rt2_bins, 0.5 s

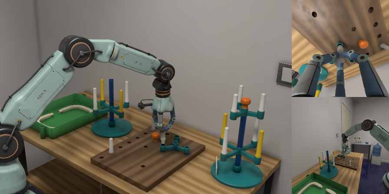R 406 -424 136, 4 -3 -100, 100 2 4, 8, tips 0 -11 145, 12 7 146, -10 6 146. Base. Camera -902 -734 821, 89 26 -38, 29 -96 2

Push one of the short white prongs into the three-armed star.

0 128 128 118 132 127 128 219 128 128 128 128 128 128 128 128 128 128 128 128
